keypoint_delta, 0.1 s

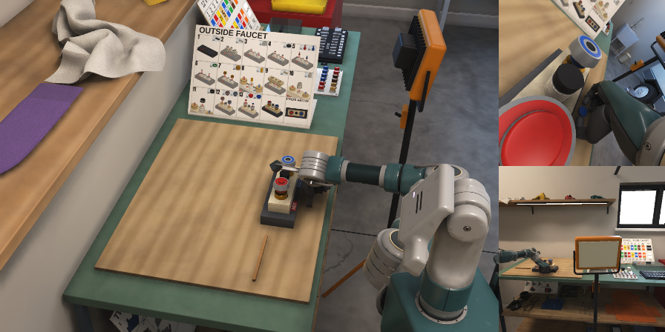R 173 1143 1350, 2 100 0, 22 0 98, 14, tips 17 26 107, 17 67 108, 6 44 74, -10 40 66, -21 39 59. Base. Camera 1152, 0 60 80, 100 0 0

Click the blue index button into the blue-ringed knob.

R499495500502499507500499494t501504500i501496500m500500500r500500500l499500500 B500500500
